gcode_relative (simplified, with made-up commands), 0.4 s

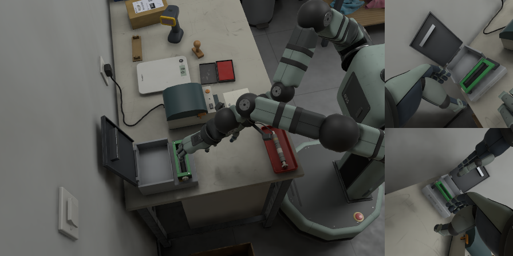R 555 28 118, 21 0 -98, 97 12 21, 48, tips 12 9 105, 18 70 105, 4 70 105, -10 70 103. L 657 86 188, 1 0 -100, -100 -4 -1, 66, tips 13 0 105, 18 -79 105, 3 -79 106, -11 -79 103. Base. Camera 645 568 1153, 1 -51 -86, -99 12 -8

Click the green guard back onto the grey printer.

M2
